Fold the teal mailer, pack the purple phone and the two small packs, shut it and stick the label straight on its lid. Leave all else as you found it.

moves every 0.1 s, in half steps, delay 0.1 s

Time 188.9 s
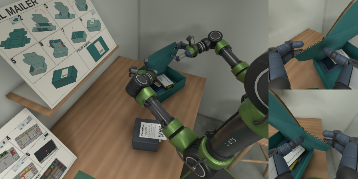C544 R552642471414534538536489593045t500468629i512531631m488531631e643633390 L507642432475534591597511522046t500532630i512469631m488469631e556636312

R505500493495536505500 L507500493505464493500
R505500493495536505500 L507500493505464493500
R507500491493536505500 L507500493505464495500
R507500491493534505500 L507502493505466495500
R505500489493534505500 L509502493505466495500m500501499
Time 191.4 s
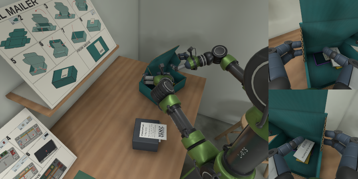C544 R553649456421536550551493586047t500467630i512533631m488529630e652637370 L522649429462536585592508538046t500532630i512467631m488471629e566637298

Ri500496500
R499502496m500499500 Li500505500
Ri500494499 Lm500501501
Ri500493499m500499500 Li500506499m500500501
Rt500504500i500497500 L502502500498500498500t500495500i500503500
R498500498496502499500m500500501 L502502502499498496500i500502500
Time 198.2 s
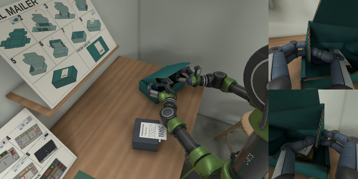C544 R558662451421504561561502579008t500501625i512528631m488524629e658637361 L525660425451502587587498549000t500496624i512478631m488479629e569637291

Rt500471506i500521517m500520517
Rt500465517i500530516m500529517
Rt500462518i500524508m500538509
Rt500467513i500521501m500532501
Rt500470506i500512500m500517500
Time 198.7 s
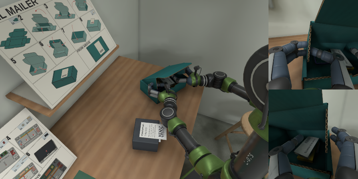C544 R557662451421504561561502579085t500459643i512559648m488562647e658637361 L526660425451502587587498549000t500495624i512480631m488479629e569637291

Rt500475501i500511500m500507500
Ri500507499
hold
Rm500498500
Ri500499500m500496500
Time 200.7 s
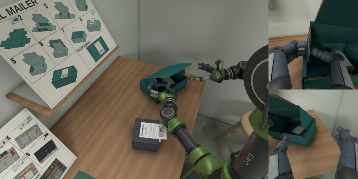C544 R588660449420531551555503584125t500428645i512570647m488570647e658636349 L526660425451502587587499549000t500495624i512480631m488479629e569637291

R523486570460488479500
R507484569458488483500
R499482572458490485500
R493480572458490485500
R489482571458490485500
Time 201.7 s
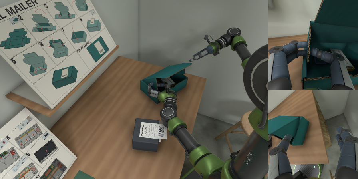C544 R588655476428569508546539579125t500428645i512570647m488570647e650631399 L526660425451503587587499549000t500495624i512480631m488479629e569637290

R396492511483482476500
R379494499489478474500
R372494492491476475500
R369496487493474475500
R371496484493470475500
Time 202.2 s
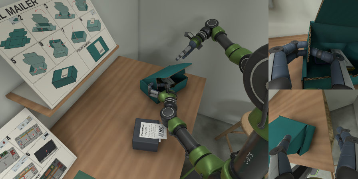C544 R566654478441580490542541581125t500428645i512570647m488570647e638622415 L526660425451503587587499549000t500495624i512480631m488479629e570637290

R391500482493472479500
R414500479492474483500
R432504479494476485500
R437504474494476487500
R429510457495482491500
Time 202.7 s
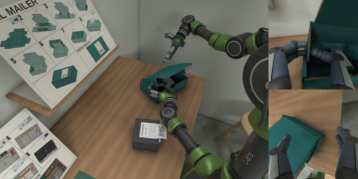C544 R546655474457587475531540586125t500428645i512570647m488570647e620606427 L526660425451503587587499549000t500495624i512480631m488479629e570637290

R423516436495490493500
R423522422
R433526421
R454526434
R476524449
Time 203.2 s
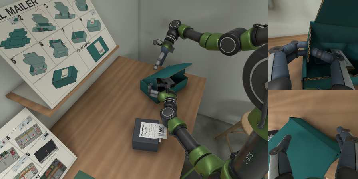C544 R531659461462588470527541587125t500428645i512570647m488570647e609600426 L526660425451502587587499549000t500495624i512480631m488479629e570637290

R492516469
hold
hold
hold
R506500497500502500500 Lt500493495i500503499m500509497
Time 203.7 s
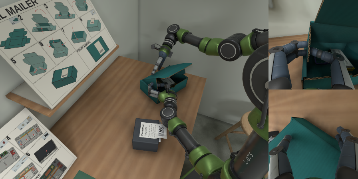C544 R530662456462588470527541587125t500428645i512570647m488570647e609604422 L526660425451502587587499549000t500495624i512480631m488479629e570637290

R515502496502504500500 Lt500498498i500501500m500503499
R521502497502506498500 Lt500501500i500499500m500499500
R523502497 Lt500502500i500498500m500498500
R519500496502504498500 L501502494t500503500i500497500m500497500
R515502496 L503500488t500504500i500496500m500496500
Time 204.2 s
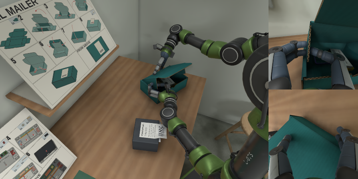C544 R532662456461588472530541586125t500428645i512570647m488570647e612608419 L526660425451502587587498549003t500497624i512478632m488477630e570637290

L513498473t500523503i500489500m500488505
Rt500502501 L526498453t500526504i500487505m500488509
R503500494 L539502432i500491502m500490506
Rt500504502 L547500417496500498500t500516502i500498498m500497501
L555488416489506491500i500504496m500502495
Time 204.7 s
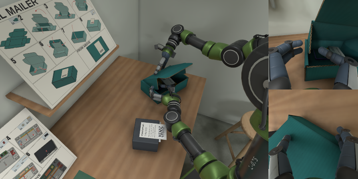C544 R534662456461588473531540586126t500427645i512570647m488570647e614610418 L530660418451503587587498549041t500523628i512466635m488465637e572636284

L563482417478510483500i500505497m500505494
L567478420469514476500m500505496
Rt500503501 L566476422465514471500m500504498
R502502496502500500500 L563474431464514469500
L559470447464512467500
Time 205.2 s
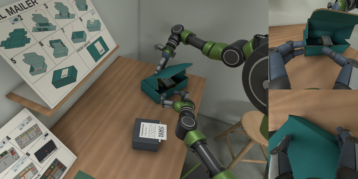C544 R534662456461588473531541586126t500428645i512570647m488570647e614610418 L543657401460525588590494543042t500530629i512470631m488470631e578630265

L552466472462510467500
L547464496462508467500
L542460515462506467500
L539460527462504467500
L536458533462502465500
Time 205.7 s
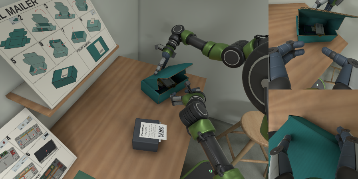C544 R534662456461588473532541586125t500428645i512570647m488570647e614610418 L554650398476555580590483539042t500530629i512471631m488471631e577628262

R500502498t500504501 L534458535462502465500
L536456537462502465500
L536456537462502465500
L536456537462502467500
L536458537462504467500
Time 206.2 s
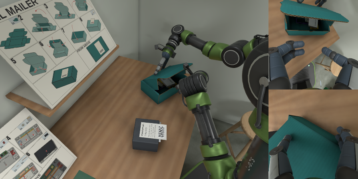C544 R534662456461588473531541586125t500428645i512570647m488570647e614610418 L562642405493578562585472544042t500530629i512471631m488471631e570635282

L537458539464504467500
L539458545464504465500
L547460560466502467500
L554466579469502472500
L563478595480502481500
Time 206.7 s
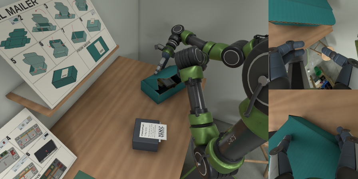C544 R534662456461588473531541586125t500428645i512570647m488570647e614610418 L570634415515591539579465551042t500530629i512471631m488471631e563637310

R502498498500500500500 L502498498500500500500
L480506465
hold
hold
hold
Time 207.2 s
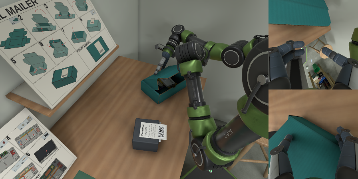C544 R534662456461588473532541586122t500431646i512570647m488570647e614611418 L572633416517591537578465551042t500530629i512471631m488471631e562636316

Rt500499500 L501500504
L507496521498500498500
Rt500499500 L513490538497502496500
Rt500499500 L518488553495502493500
L517488559495502493500
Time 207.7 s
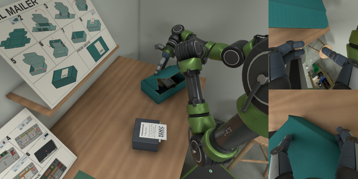C544 R534662456461588473532541586123t500430646i512570647m488570647e614610418 L573633420518591536578464551042t500530629i512471631m488471631e562636318

L505500553497502496500
Rt500499499 L492512543
Rt500499499 L482520532
L481522524
Rt500499500 L486522516506500503500
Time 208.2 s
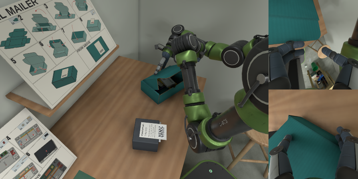C544 R534662456461588473532541586124t500429646i512570647m488570647e614611418 L572634430521592534578463551042t500530629i512471631m488471631e560633328

Rt500499500 L491524509511500507500
Rt500499500 L498524502519500512500
R504498497 L502522496522500517500
R505500495500502500500 L505522493524500519500
R507500495 L503522492526500519500
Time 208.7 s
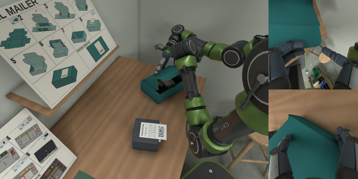C544 R534662456461588473531541586125t500428645i512570647m488570647e614611418 L571639432514589543580464548041t500530629i512472630m488471631e561634325

Rt500501500 L503524494528500520500
R506500497 L503526494531500522500i500498501m500499500
R507500495502502500500 L505528493533500524500
R509500495 L505528493531502522500
L505520495524502517500i500497501
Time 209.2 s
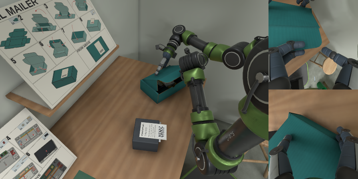C544 R535662455460588474532540586125t500429645i512570647m488572646e615612417 L571643431500580560585468542041t500530629i512472630m488472630e564637312

hold
Rm500497501
Rm500496501 Lm500499501
Li500496502
Rm500495502 Lm500499501
L500508502506502503500
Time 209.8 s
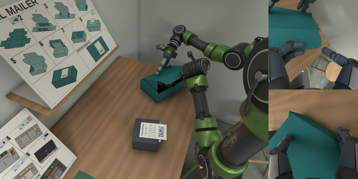C544 R535662455460588474532540586125t500429645i512570647m488572646e616613416 L572645431496575566587470539041t500530629i512472630m488471631e565637306

R502500496 L499518504515502510500
Rm500495502 L499526506522502517500
Rm500494502 L499528504526502519500
L499526506526502517500
Rm500491503 L499526506526504517500
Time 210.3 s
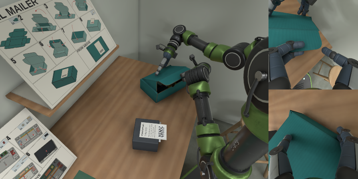C544 R535662455460588474531540586126t500429645i512570647m488575645e616612417 L572648431489566574590474536042t500530629i512471630m488470631e565637301

Rm500490504 L497524508526504517500i500496503m500501500
Rm500488504 L497524508526504519500m500502500
Rm500487504 L497524510526504519500
Rm500486505 L497524510528504520500
Rm500485505 L497526512528504520500m500503500
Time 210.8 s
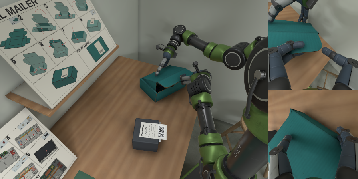C544 R535662456460588474531539586126t500429645i512570647m488575645e615612417 L571651431481549585593481532042t500530629i512471630m488470631e565637293

Rm500484505 L494526513528504520500
Rm500483505 L494526513528506520500i500496503
Rm500483505 L493524511530504520500
Rm500482505 L490526515531504522500i500498502m500502500
L488528519533502524500i500497501
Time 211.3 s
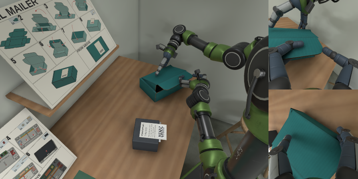C544 R535662456460588474531539586126t500429645i512570647m488574645e615612417 L571655433476528593595489528044t500531629i512469632m488471631e565637290

Rm500481505 L483530524535502527500t500497499i500501499m500503499
L481528526533502526500t500494498i500504498m500504499
Rm500490503 L483520520t500493497i500506497m500504498
Rm500495502 L489510511506500503500t500501501i500502499m500498500
Rm500498501 L496500503489500491500t500504502i500501500
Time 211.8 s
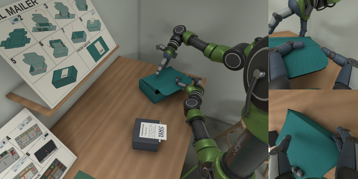C544 R536663455460588474532540586119t500429645i512570647m488561649e616613416 L567660438474504597597499526036t500526627i512471630m488475629e565637295

Rm500500501 L498498498478500483500t500505503
Rm500502500 L501498496473502478500t500502501m500498501
Rm500503499 L501498496469500474500i500499501
Rm500504498 L502498496465500471500m500499501
Rm500504498 L502496496461500471500
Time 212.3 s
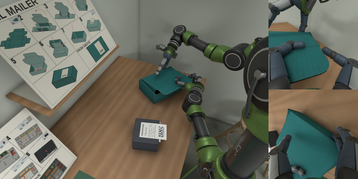C544 R536662455460588474533540586121t500429645i512570647m488564649e616613416 L567661438476523594596491527042t500531630i512472631m488471630e565637295

Rm500505498 L501498496467500476500
Rm500505498 L501500496478500483500
hold
Li500499500
hold
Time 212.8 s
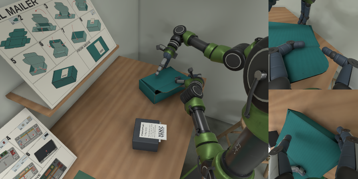C544 R536663455460588474533540585124t500429645i512570647m488570647e616613416 L567661438480542589594484529042t500530630i512472631m488471631e565637297

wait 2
L502494498500506500500i500498500
L504484499502512500500
L502472500504512501500
L501462504506508501500m500500499
L497454506506504501500
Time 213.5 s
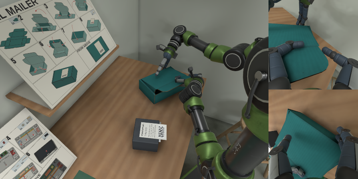C544 R536663455460588474533540585124t500429645i512570647m488570646e616613416 L568659438484541590596484524043t500530630i512470631m488471631e566637297

L497450508506502503500i500501500
L497448506
L500450502
L505456491i500501500m500500501
L513460479
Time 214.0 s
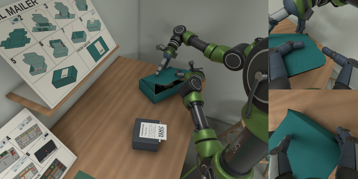C544 R536663455460588474533540585124t500429645i512570647m488570646e616613416 L567649439485538591596485522043t500530630i512470631m488471630e565637298

L523464465498500498500
L530464453496500498500
L533466448493498495500
L531468449489498493500
L525472461481500488500
